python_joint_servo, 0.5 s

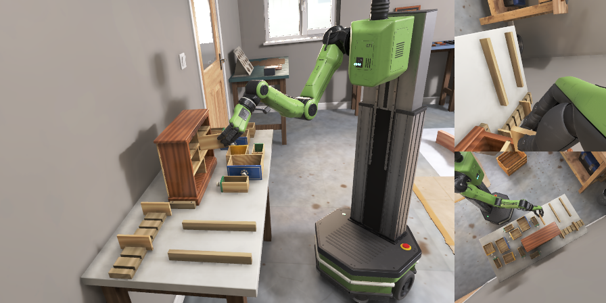R joints 41 -5 85 -73 -68, 718 -142 230, 52 -48 -70, 62 78 -8, 2, tips 17 36 125, 22 53 127, 5 52 124, -12 50 122. Torso joints 722. Base. Camera 1247 726 663, -47 -77 -42, -82 56 -11
arm.servo_j([0.707, -0.086, 1.481, -1.278, -1.186])
arm.gripper.move(0.002)
arm.move_thumb(0.017, 0.036, 0.125)
arm.move_index(0.022, 0.053, 0.127)
arm.move_middle(0.005, 0.052, 0.124)
arm.move_ring(-0.012, 0.050, 0.122)
torso.move(0.722)
base.move(0.000, 0.000, 0.000)

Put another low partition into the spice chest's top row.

arm.servo_j([0.727, -0.070, 1.441, -1.260, -1.187])
arm.gripper.move(0.000)
arm.move_thumb(0.019, 0.071, 0.108)
arm.move_index(0.019, 0.031, 0.116)
arm.move_middle(0.005, 0.047, 0.121)
arm.move_ring(-0.011, 0.044, 0.120)
